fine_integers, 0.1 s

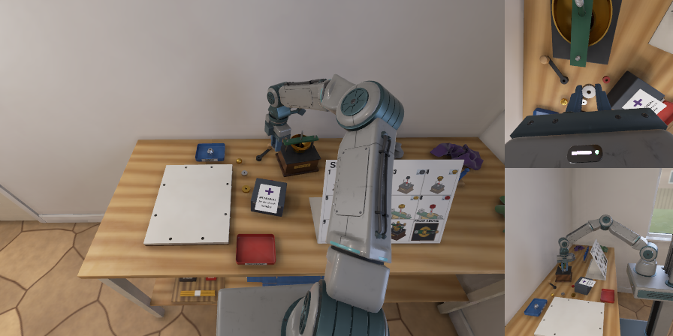R 682 20 151, 0 0 -100, -93 -36 0, 23. Base. Head -3 49. Camera 2 146 799, 66 -3 -75, -5 -100 0
68217,2046,15064,25931,-17694,-4,2295,0,0,0,-505,8493

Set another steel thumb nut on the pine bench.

66712,4425,11964,21042,-23306,4,0,0,0,0,-510,8486
